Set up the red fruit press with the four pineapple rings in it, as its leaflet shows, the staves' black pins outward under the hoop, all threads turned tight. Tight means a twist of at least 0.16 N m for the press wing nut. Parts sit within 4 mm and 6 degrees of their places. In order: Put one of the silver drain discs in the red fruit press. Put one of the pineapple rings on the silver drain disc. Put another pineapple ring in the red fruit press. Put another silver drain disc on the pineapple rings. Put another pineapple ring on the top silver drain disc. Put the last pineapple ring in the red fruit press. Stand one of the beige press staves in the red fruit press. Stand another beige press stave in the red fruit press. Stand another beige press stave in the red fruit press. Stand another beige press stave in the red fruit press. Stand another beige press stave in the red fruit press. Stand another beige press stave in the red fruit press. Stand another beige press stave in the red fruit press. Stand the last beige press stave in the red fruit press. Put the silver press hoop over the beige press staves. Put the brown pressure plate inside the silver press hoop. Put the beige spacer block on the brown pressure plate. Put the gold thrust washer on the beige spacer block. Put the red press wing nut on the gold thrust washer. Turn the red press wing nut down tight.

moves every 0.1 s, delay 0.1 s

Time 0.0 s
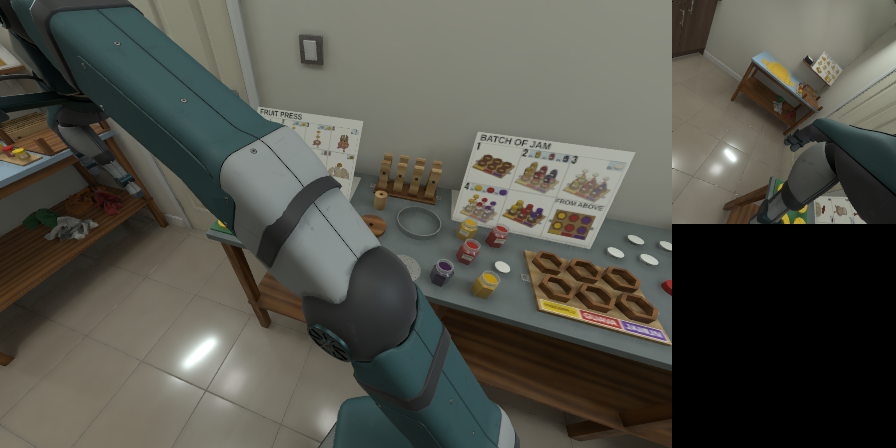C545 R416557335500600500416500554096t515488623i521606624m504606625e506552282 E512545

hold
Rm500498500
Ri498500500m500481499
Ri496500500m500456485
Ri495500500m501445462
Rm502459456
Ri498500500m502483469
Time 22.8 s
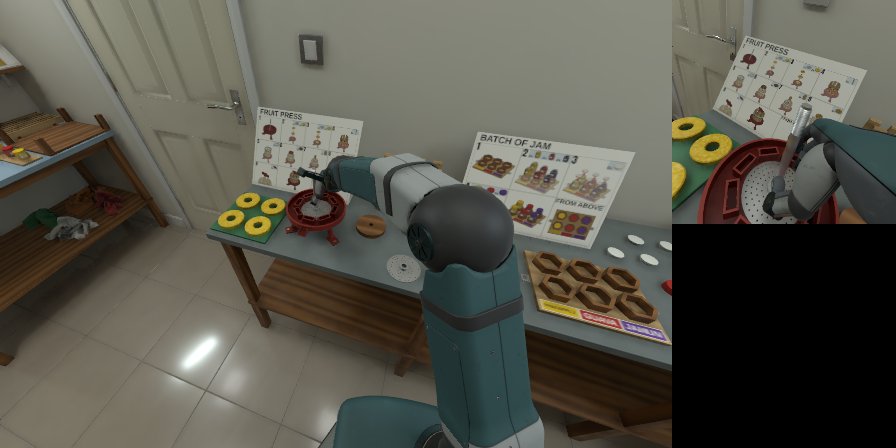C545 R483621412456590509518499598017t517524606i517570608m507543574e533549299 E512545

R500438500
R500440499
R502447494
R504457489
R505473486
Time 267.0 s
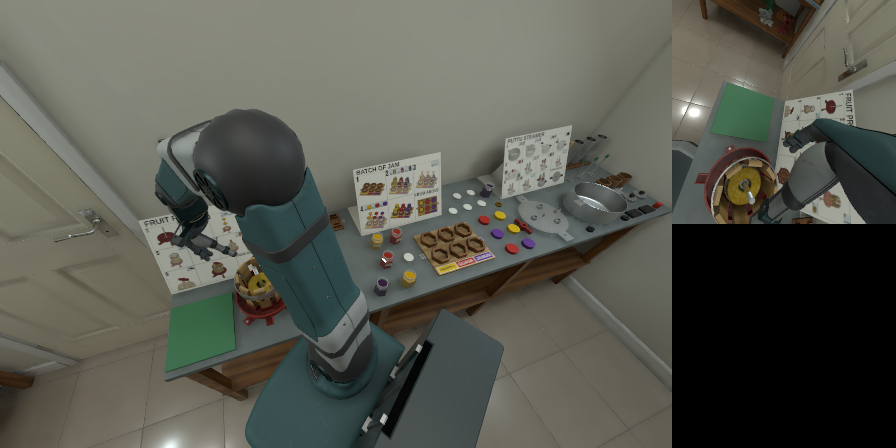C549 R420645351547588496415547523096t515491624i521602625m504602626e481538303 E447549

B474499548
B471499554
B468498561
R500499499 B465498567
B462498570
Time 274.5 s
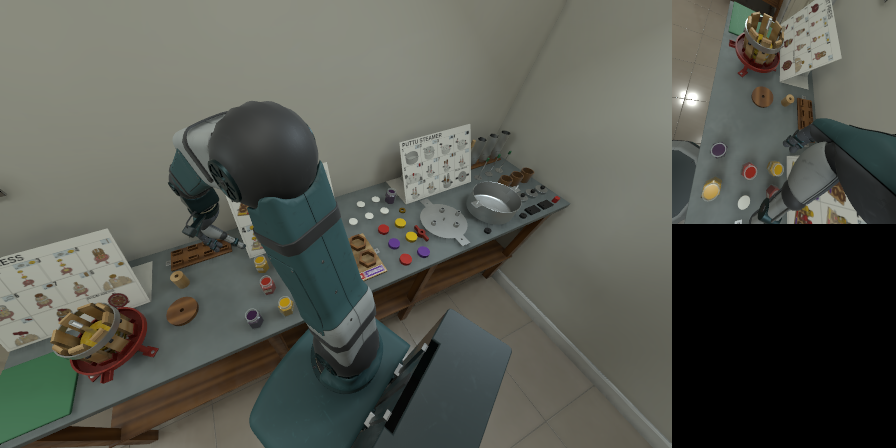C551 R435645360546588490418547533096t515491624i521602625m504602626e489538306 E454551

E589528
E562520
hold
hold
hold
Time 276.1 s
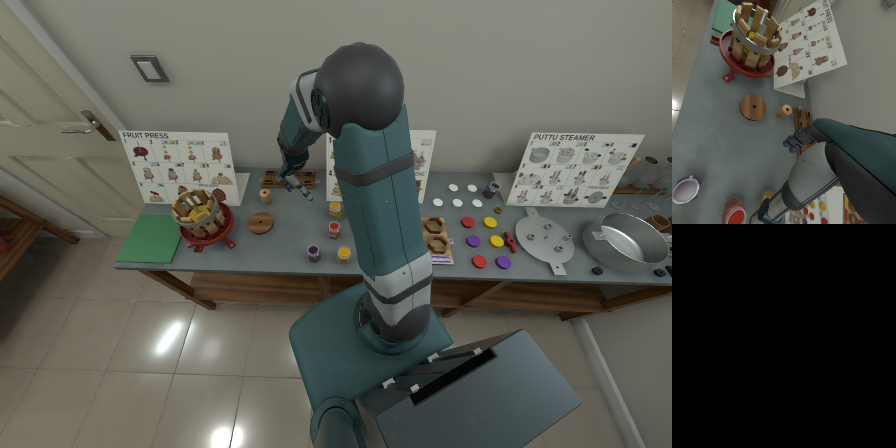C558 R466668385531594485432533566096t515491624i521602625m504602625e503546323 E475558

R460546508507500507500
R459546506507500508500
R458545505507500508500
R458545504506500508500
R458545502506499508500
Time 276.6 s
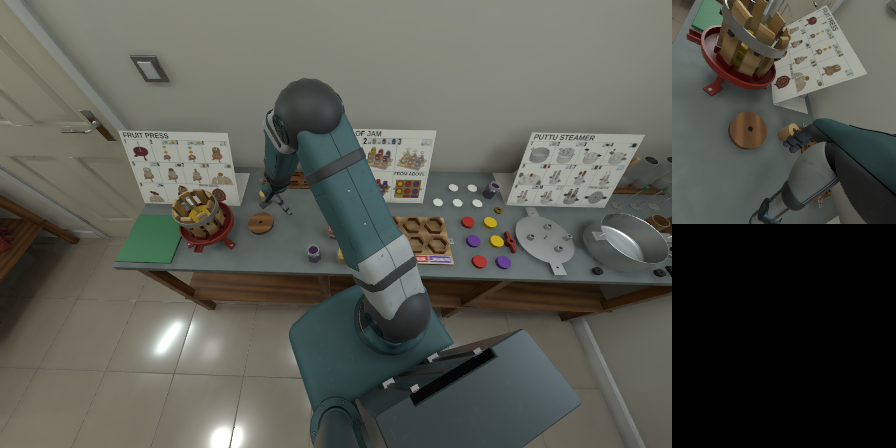C558 R442695389517598496429515569096t515491624i521602625m504602625e488563335 E475558

R458544501505499508500
R462540499505500508500
R467534498504500507500
R476525498503500506500
R484516498502500504500
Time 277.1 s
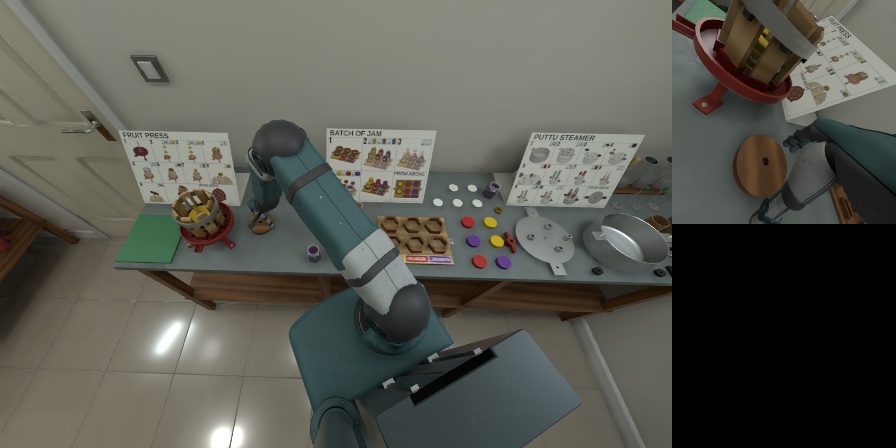C558 R426712389506600502427503568096t515491624i521602625m504602625e475582339 E475558

R492507499
R497502499
hold
hold
Ri501509496m500509499
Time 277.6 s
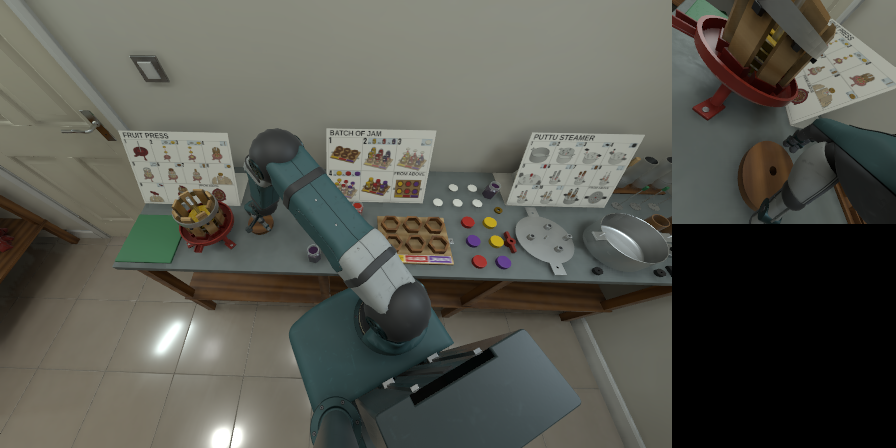C558 R424714389505600502427502568096t515491624i521602625m504603625e474584340 E475558

Ri502514494m500514498
Ri502513494m500513498
Rm500508499
Ri500503499
hold
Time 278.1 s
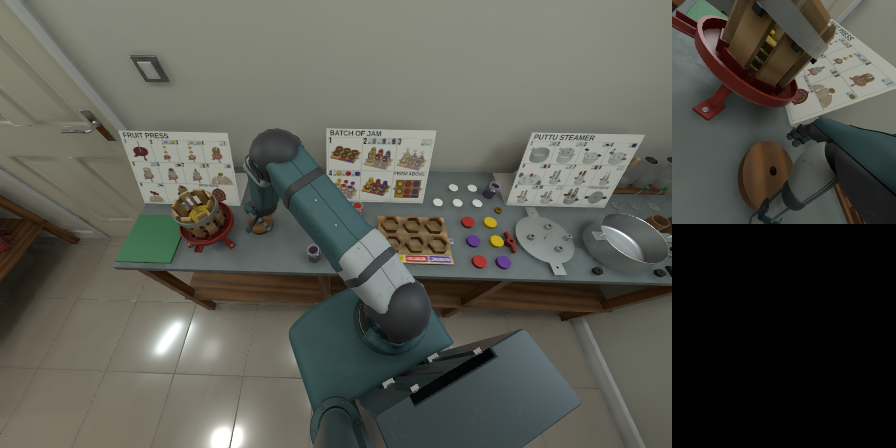C558 R424714389505600503427502568096t515491624i523617619m504618624e474584340 E475558

hold
hold
hold
R499506501
R499512501
R500514500
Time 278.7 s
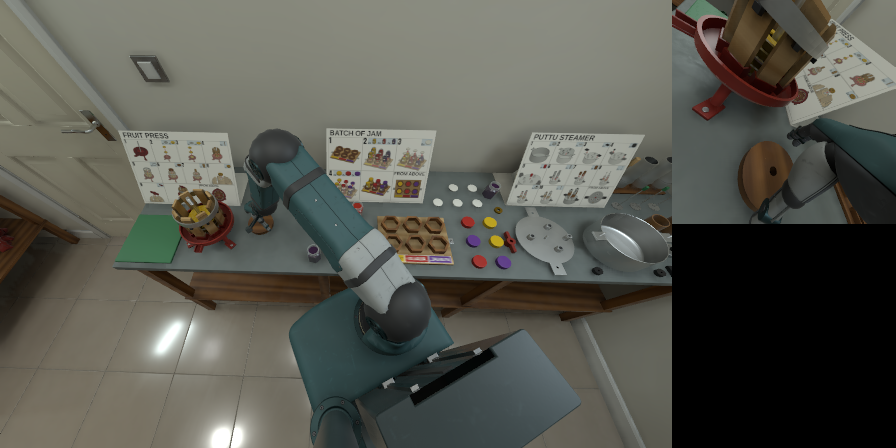C558 R423716389505600503427502568096t515491624i523617619m504618624e473586340 E475558

R500513500
R500511500
R500510500
R500506500
hold
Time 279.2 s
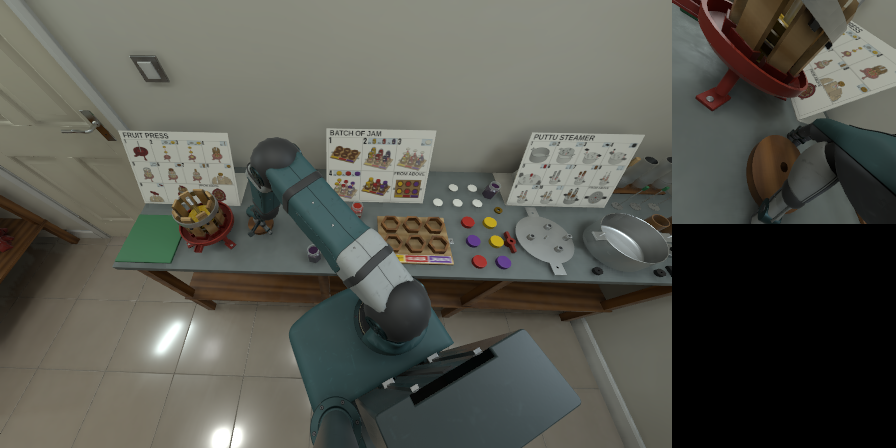C558 R423722389505600502427502568096t515491624i523617619m504618624e472591341 E475558

hold
hold
Rt498499499m500492502
Rt497506501
Rt498507501m500492502
Rt499507501m499492502
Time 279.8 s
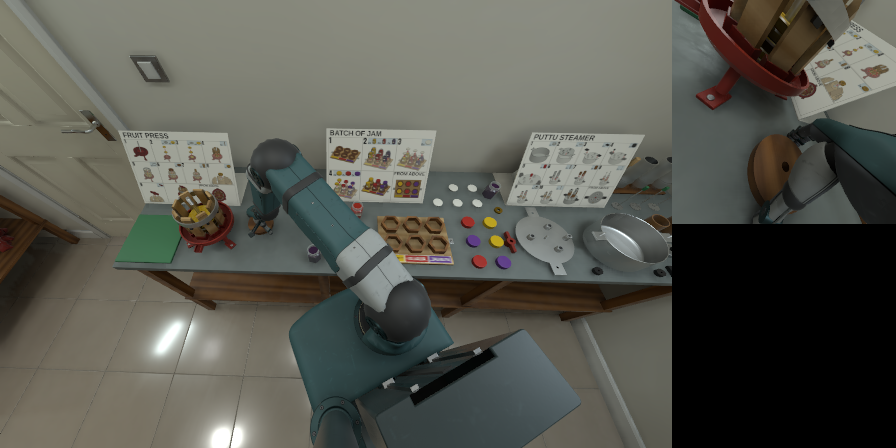C558 R423722389504600503427501568096t512495625i523617619m504613625e472591341 E475558

Rm499492502
R501501500500500500500t500503500
R501501500t500504501m499492502
Rt500508501
Rt500512501
Rm500493501
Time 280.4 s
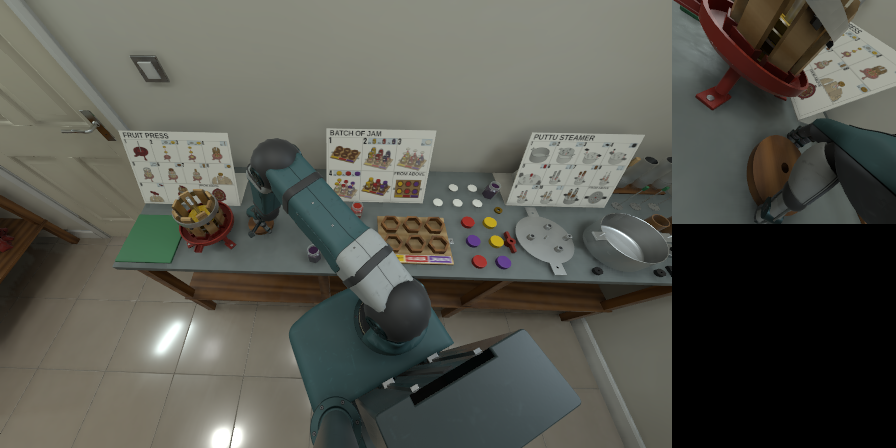C558 R423722389504600503427501568096t512501625i523617619m503610626e472591341 E475558

hold
Rt500509501m500491501
R500499501
R500490501m500491502
R499478500
R494461499500499500500m501491502
R489449499500498500500
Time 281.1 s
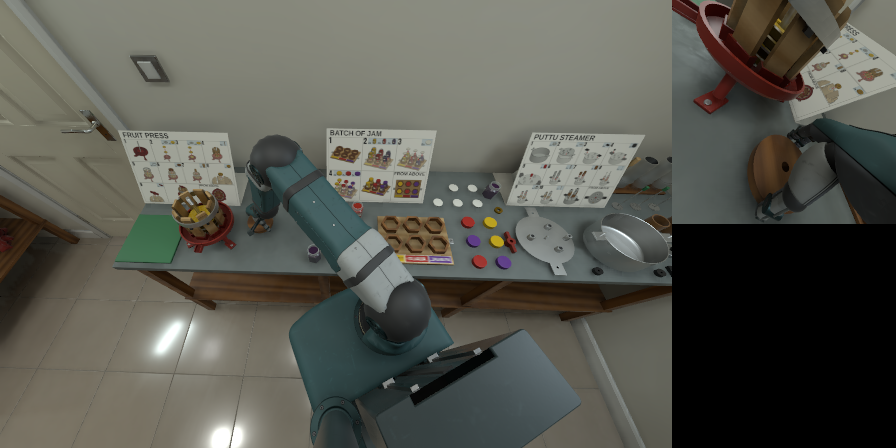C558 R423716389504600503427501568096t513502626i523617619m503611626e474583339 E475558

R486440499500498500500
R484437499500497500500
R483435498500497499500
R480436498499497499500
R472440497499496500500
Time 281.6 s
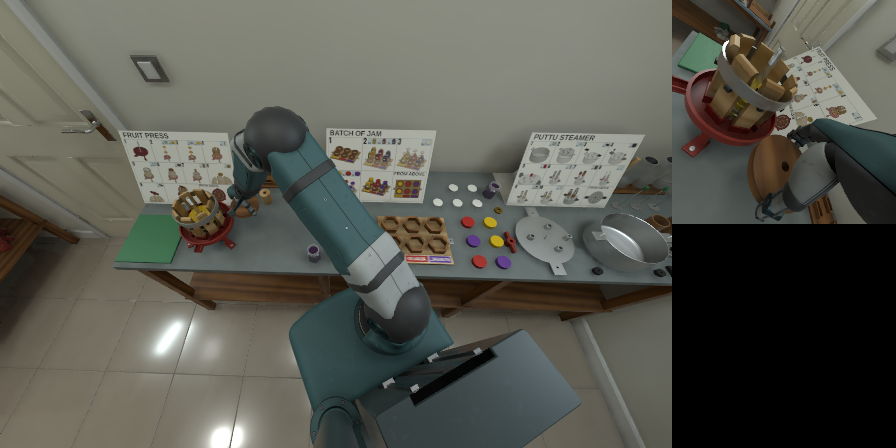C558 R414680388505600503423501564096t513502626i523617619m503611626e480563328 E475558

R463447494500495500500
R452458490500493500500
R444470486500492500500
R444483484500492500500
R450493484500493500500
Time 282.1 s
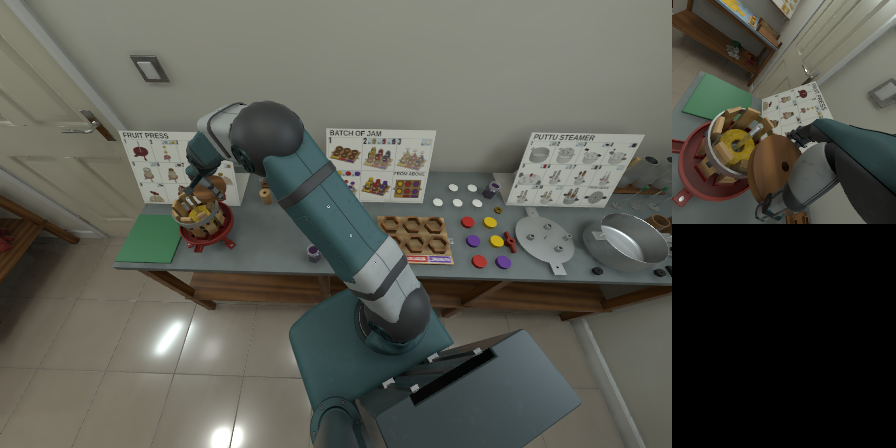C558 R388659383505600504416502554096t513502626i522617619m503611626e474564322 E475558

R467503488500496500500
R483508493500498501500
R493507497
R497504498
hold
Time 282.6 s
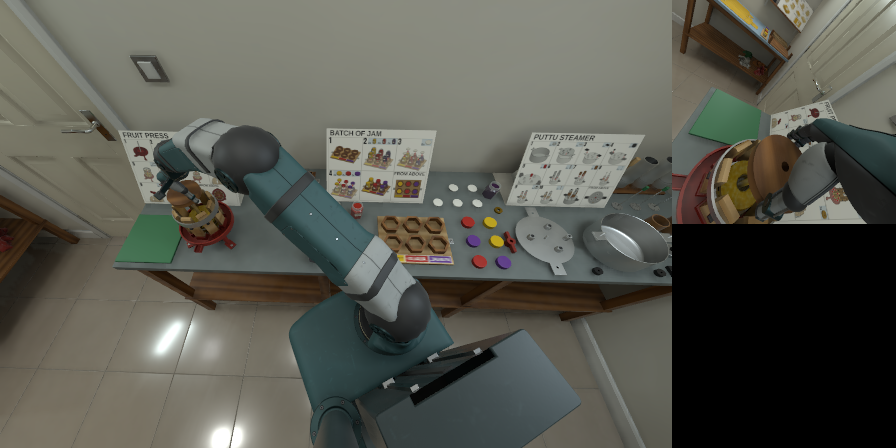C558 R378662379504600504413502550096t513502626i522617619m503611626e469570322 E475558

hold
hold
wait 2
R501503500
R502507500
R501509500
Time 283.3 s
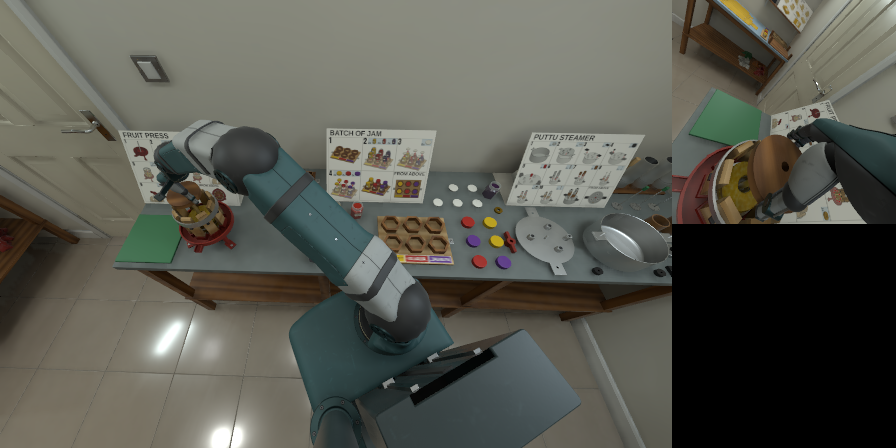C558 R379664379504600504413502550096t513502626i522617619m503611626e469570322 E475558

R500509500
R500511500
R500514500
R500515500
R500513500
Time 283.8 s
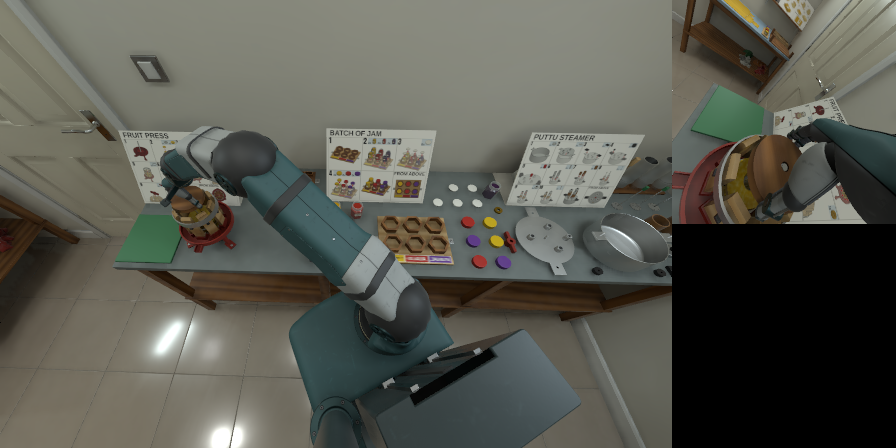C558 R379670379504600504413502550096t513502626i522617619m503611626e467573323 E475558

R500508500
hold
Rt496509500
Rt495509500
Rt498499500m500506498
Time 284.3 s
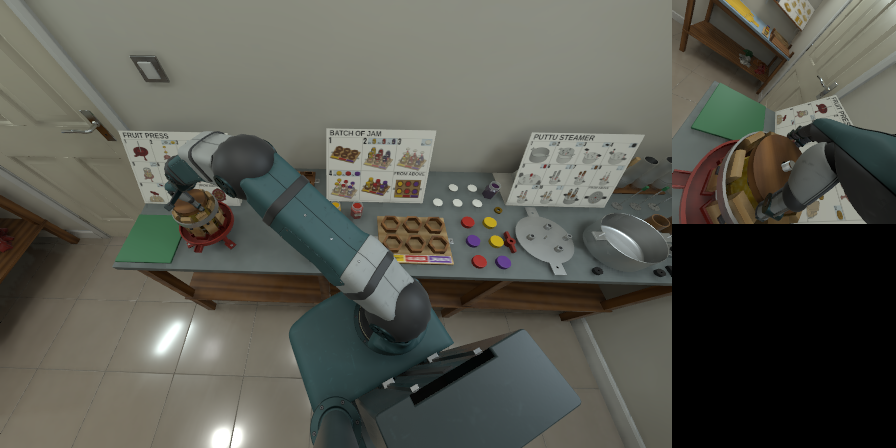C558 R378672379503600504413501550096t511502625i522617619m503611626e466574323 E475558

Rt503499501m500508498
Rt508501502m500508498
Rt508501501m500506498
Rt506499500m500501500
Rt504495499m500499501
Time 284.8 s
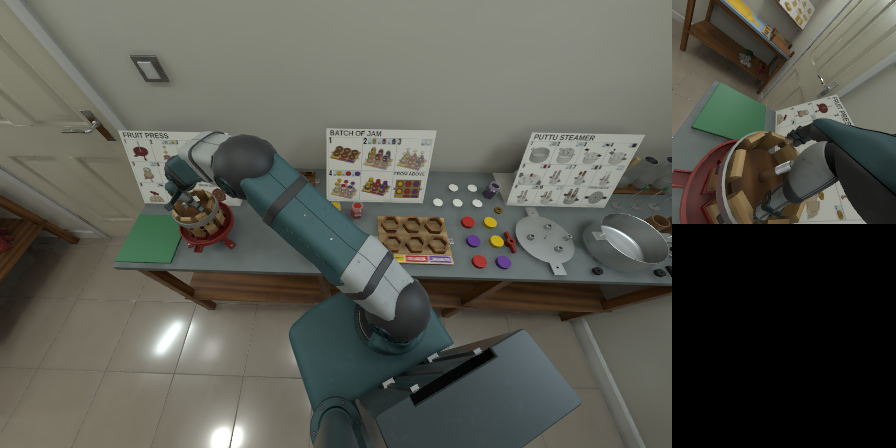C558 R378672379504600504413502550096t517501627i522617619m503621623e466574323 E475558

Rt501495499m500498501
Rt499495499m500498501
Rt496495498
Rt494496498
Rt493496498
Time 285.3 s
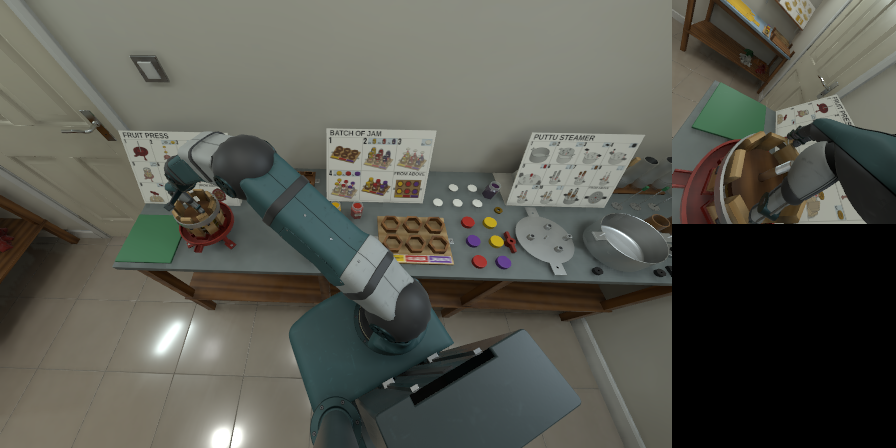C558 R378672379504600504413502550096t515494625i522617619m503618624e466574323 E475558

Rt497501500
Rt501503501
R500498500t504507501i499484506m501482501
R500490500t503511500i499477506m501476501
R503483503i499480504
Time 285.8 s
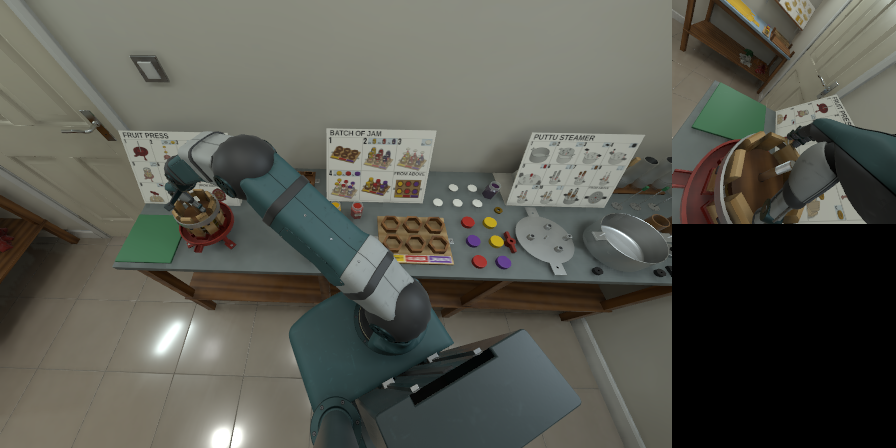C558 R378672379504600504413502550095t514498625i522608623m504608626e467573323 E475558

R513483515500504500500t501508500i499485501m500489500
R524489529499507500500t500500499i500488501m500488500
R534500539499510501500t500499500i500494500
R540510543499511501500t500500499i500496500m500495500
R542517543499512501500t500503500m500498500
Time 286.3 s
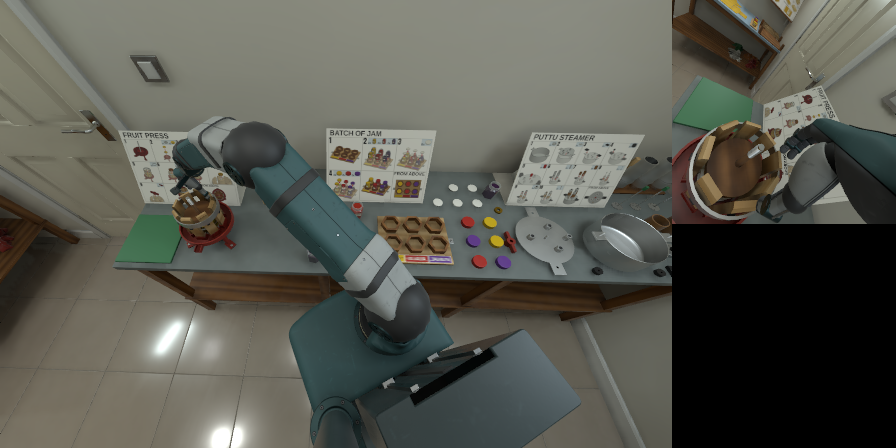C558 R390667392503600502420501560065t515505624i521586626m504585626e473571329 E475558

R543522541500511501500t500501500
R544527539500511501500t500506501i500495500m500497500
R544529536500511501500t500501500i500500499m500499500
R541537531500510501500t500501500i500501500
R536543526500508501500i500502500m500501500
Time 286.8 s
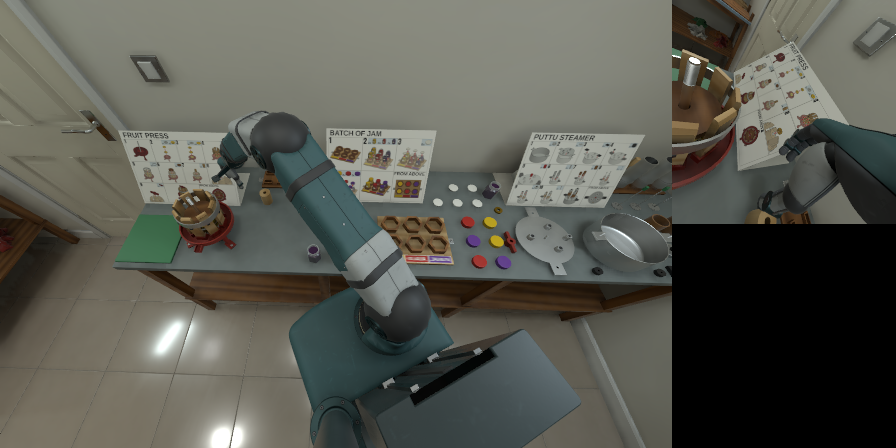C558 R414683414501600500435500576059t515509624i521584625m504584626e479577340 E475558

R529545520500507501500
R522541515500505501500
R514530509
R509518506501502500500
R505509503
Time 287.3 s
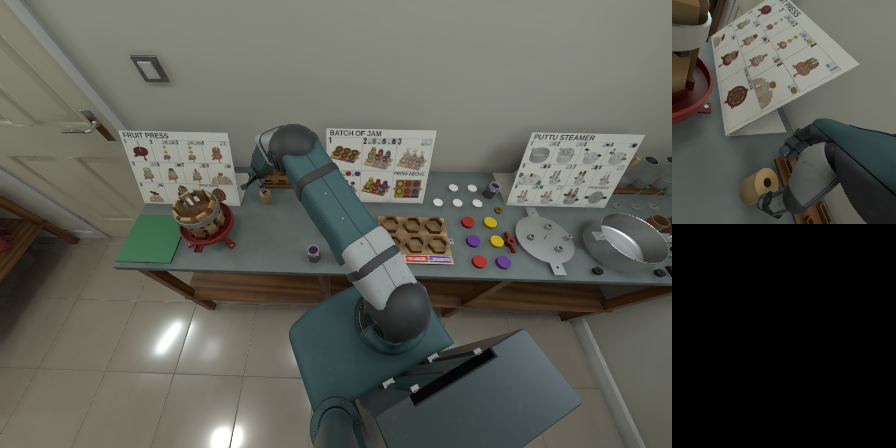C558 R424702421500600500442500581060t515509624i521584625m504584626e481588347 E475558

R503505501
R501501501500500500500
hold
hold
hold
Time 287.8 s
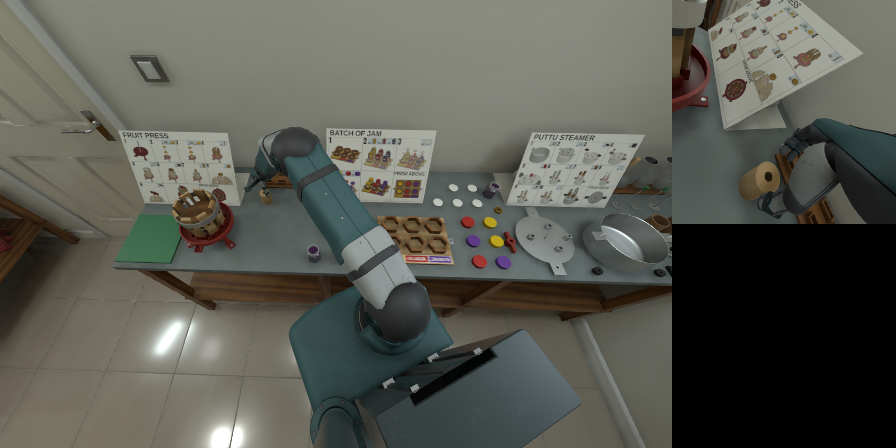C558 R425703421500600500442500582060t515509624i521584625m504584626e481589348 E475558

R500508500
R500515500
R500517500
R500516500
R501515499
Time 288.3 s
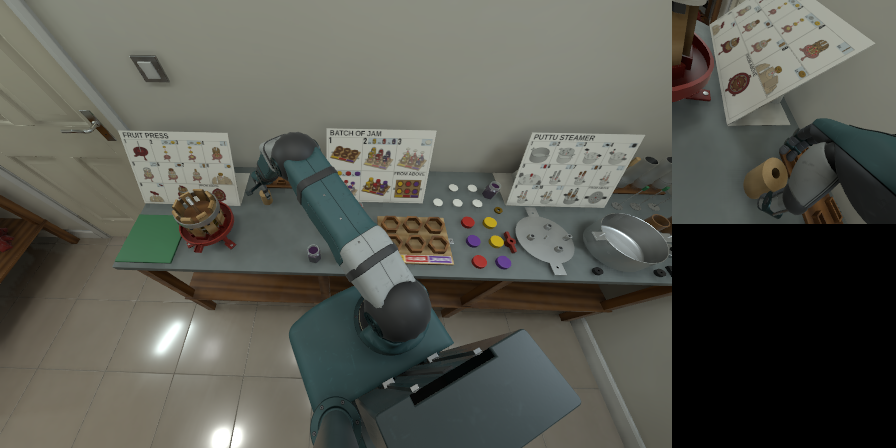C558 R425710421500600500442500582060t515509624i521584625m504584626e480594349 E475558

R500513500
R500508500
hold
hold
Rt500505500i500495500m500495500
hold
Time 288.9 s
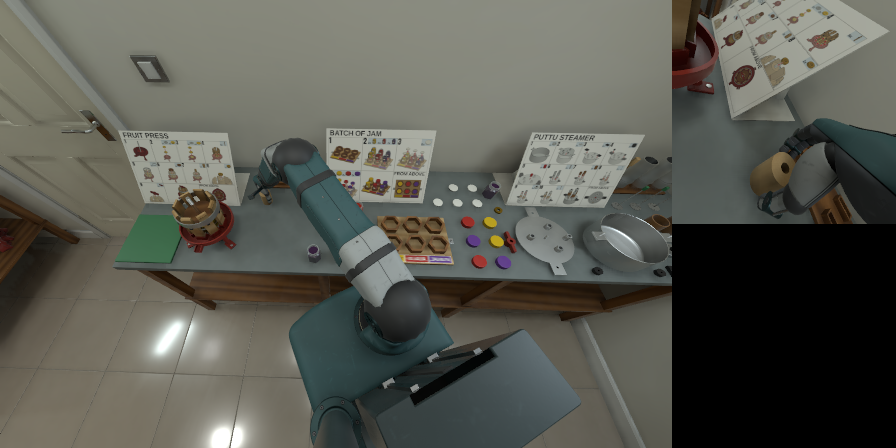C558 R425713421500600500442500582056t515511624i521582625m504582626e480597350 E475558

Rt500505500i500495500m500495500
Rt500504500i500495500m500494500
Rt500504500i500495500m500494500
Rt500504500i500495500m500494500
Rt500504500i500495500m500494500
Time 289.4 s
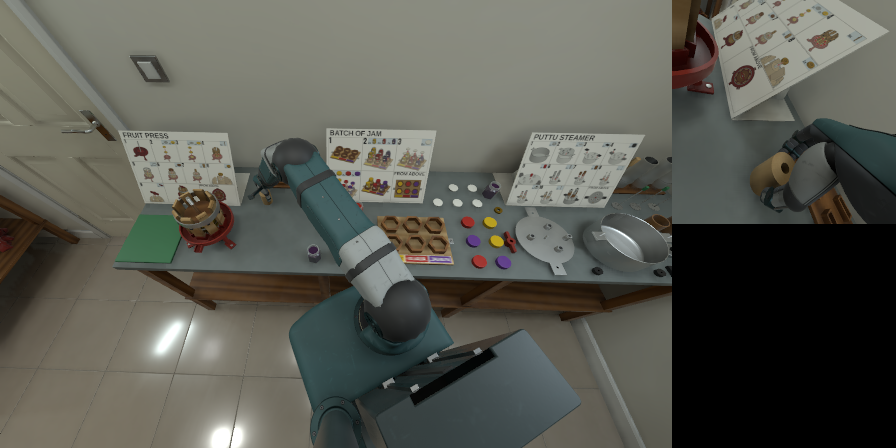C558 R425713421500600500442500582043t516517625i521575625m504574626e480597350 E475558

Rt500504500i500495500m500494500
Rt499500500i500495500m500497500
Rt500505499i500498499m500499499
Rt501513497i500494498m500497498
Rt502521496i500490498m500494498
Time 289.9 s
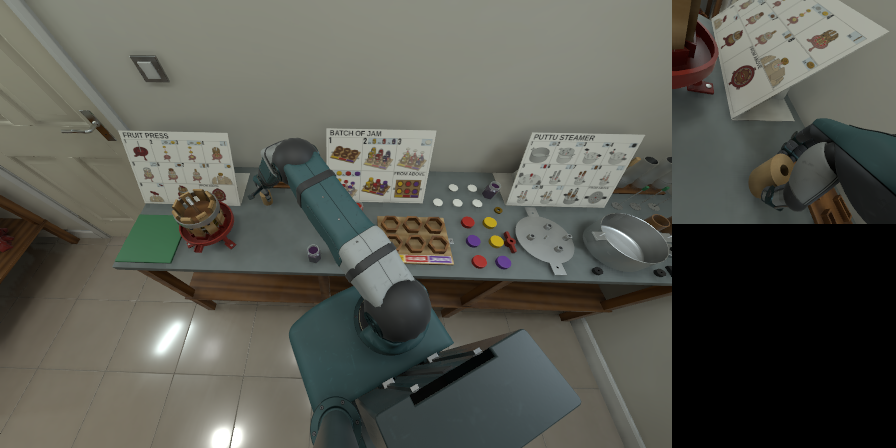C558 R425713421500600500442500582038t515519624i521572625m504571625e480597350 E475558

Rt501520496i499489498m500493498
Ri499487498m500492498
Rt501519496i499487497
hold
hold
R500491500
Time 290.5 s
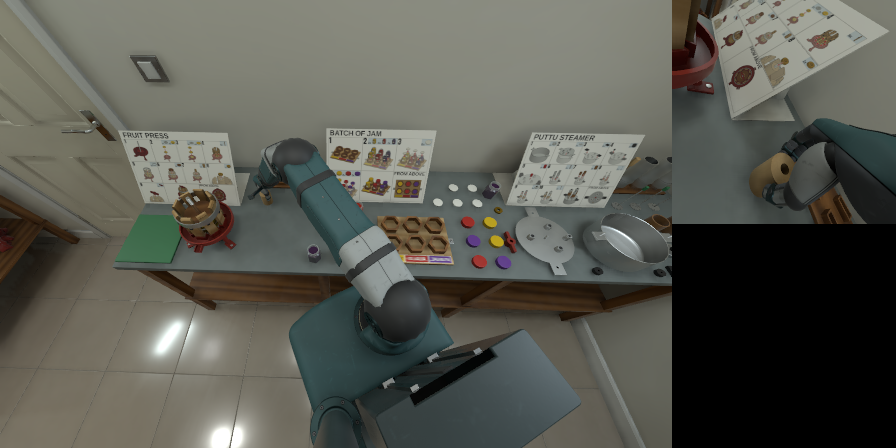C558 R425713421500600500442500582036t516520624i521572625m504570625e480597350 E475558

R498480499
R491468494500498500500
R483460489500497500500
R475454484500495500500
R471452481500494500500
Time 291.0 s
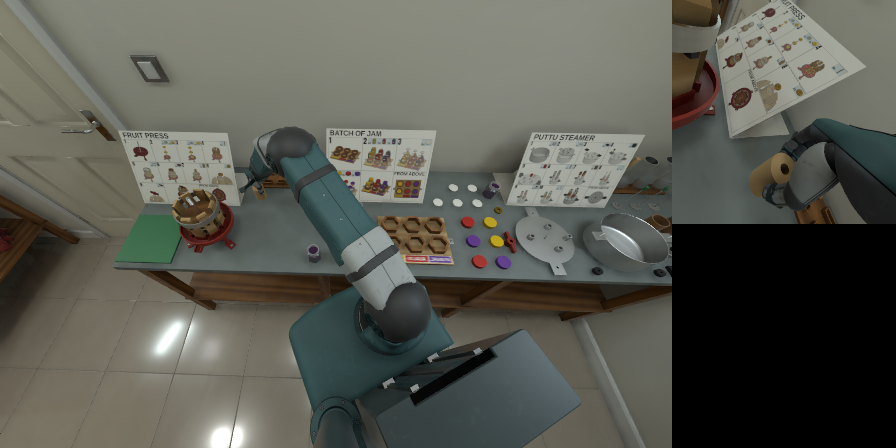C558 R416693416500600501437499578036t516520624i521572625m504570625e479585344 E475558

R469451478500494500500
R469451478499494500500
R469451477499494500500
R469452476500494500500
R468453473500493500500
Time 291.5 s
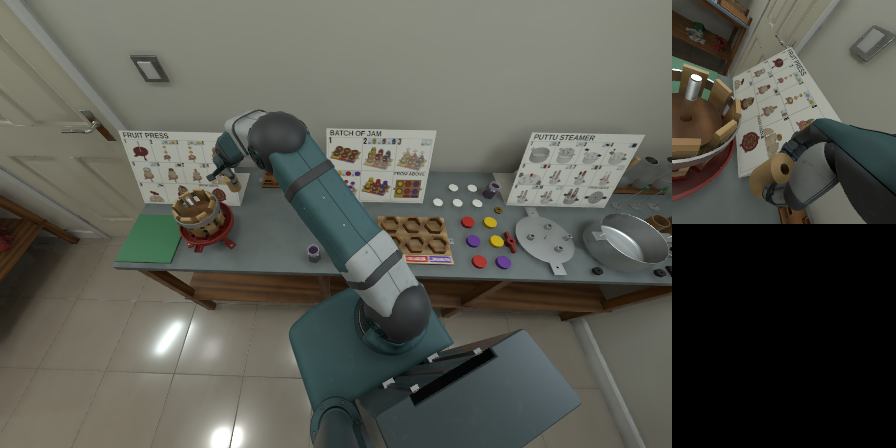C558 R402669405499600501430499571036t516520624i521572625m504570625e477571333 E475558

R467456471500493500500
R464463467500493500500
R462470463499492500500
R464479463500492500500
R470489467500493500500
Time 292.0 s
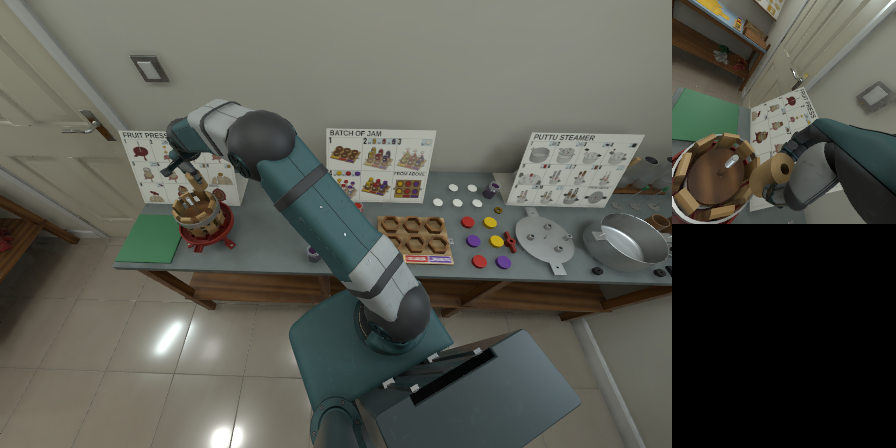C558 R383651387500600501420499560036t516520624i521572625m504570625e474565323 E475558

R481500477500495500500
R490507488
R495507495
R498504497
hold
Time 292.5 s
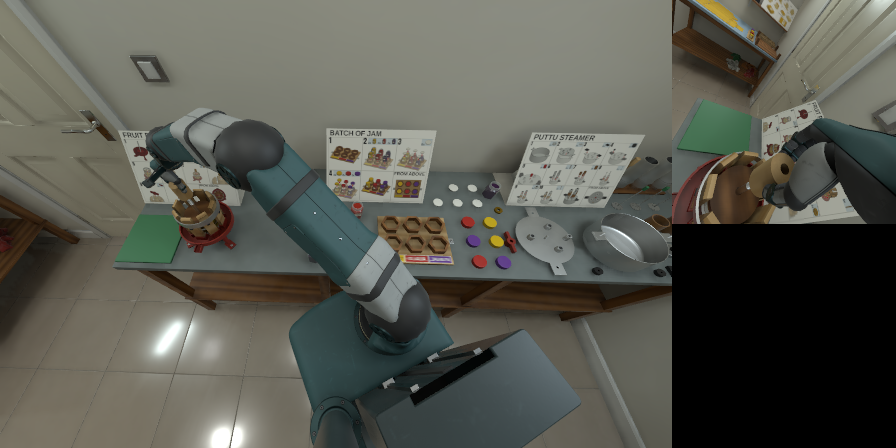C558 R377653381499600500418499557036t516520624i521572625m504570625e471566321 E475558

R500500500500500500500
hold
R500500500
hold
hold
R500504500
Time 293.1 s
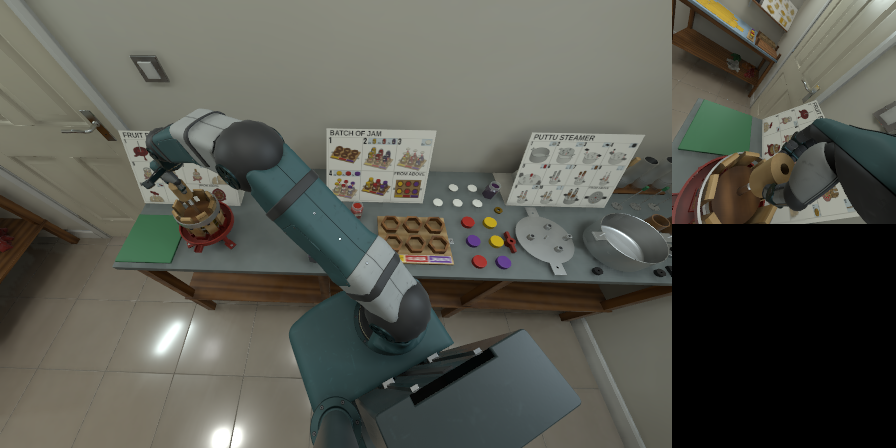C558 R377653381499600500418499557036t516520624i521572625m504570625e471567321 E475558

R499508501
R499510501
R500509500
R500511500
R500515500
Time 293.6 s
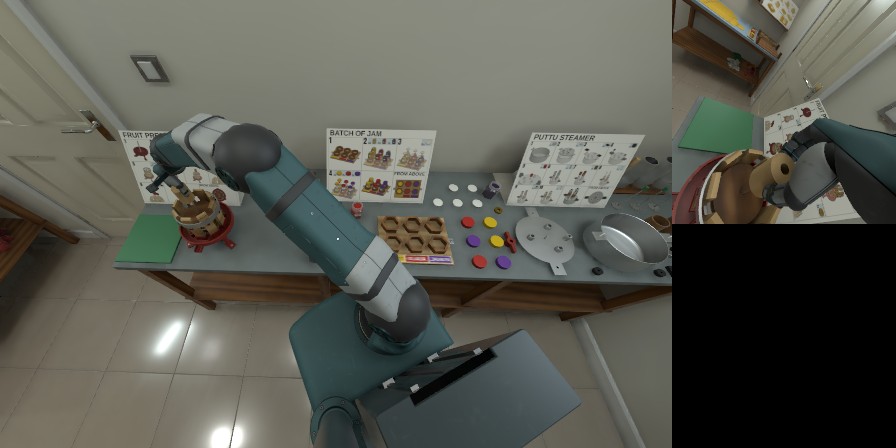C558 R377659381499600500418499557036t516520624i521572625m504570625e469569322 E475558

R500521500
R500525500t500520496m501493498
R500527500
R501527500
R501523500
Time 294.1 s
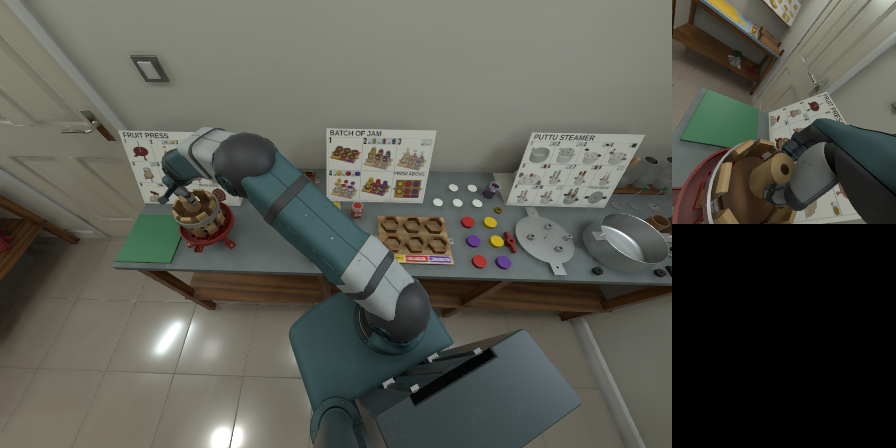C558 R377671381500600500418500557036t515520624i521571625m504570626e466575324 E475558

R500516501
R500509500
hold
hold
hold
Rt501510498i500494499m500496499
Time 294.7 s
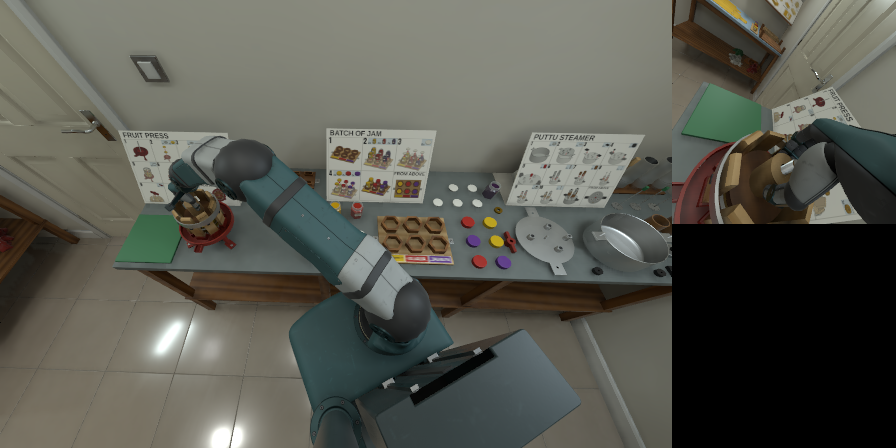C558 R377676381500600500418499557037t515519624i521572625m504570626e465578325 E475558

Rt500501500i500499500m500499500
Rt500498500i500502500m500502500
Rt500496500i500504500m500504500
Rt500493500i500509500m500511500
Ri500507500
Rt501498500i500504500m500505500
Rm500501499
